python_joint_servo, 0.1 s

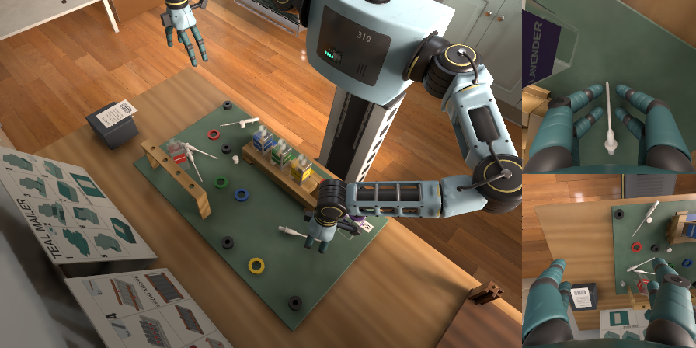R joints 28 111 -20 121 -68 87 115, 349 -399 1069, 2 3 -100, 6 100 3, 112, tips 19 -66 131, 19 66 131, -19 66 131, -19 -66 131. L joints 79 54 -104 108 -103 70 81, 430 218 825, 0 -1 -100, 91 42 0, 16, tips 19 16 131, 19 -16 131, -19 -16 131, -19 17 131. Torso joints 705. Base. Camera 793 360 1659, -40 -40 -83, -71 70 1
right.servo_j([0.488, 1.942, -0.342, 2.107, -1.179, 1.520, 2.011])
right.gripper.move(0.112)
right.move_thumb(0.019, -0.066, 0.131)
right.move_index(0.019, 0.066, 0.131)
right.move_middle(-0.019, 0.066, 0.131)
right.move_ring(-0.019, -0.066, 0.131)
left.servo_j([1.385, 0.946, -1.813, 1.877, -1.801, 1.227, 1.418])
left.gripper.move(0.016)
left.move_thumb(0.019, 0.016, 0.131)
left.move_index(0.019, -0.016, 0.131)
left.move_middle(-0.019, -0.016, 0.131)
left.move_ring(-0.019, 0.017, 0.131)
torso.move(0.705)
base.move(0.000, 0.000, 0.000)

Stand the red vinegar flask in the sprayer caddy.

right.servo_j([0.611, 1.722, -0.447, 2.049, -1.323, 1.561, 2.175])
left.servo_j([1.384, 0.944, -1.813, 1.874, -1.800, 1.226, 1.416])
left.move_thumb(0.019, 0.017, 0.130)
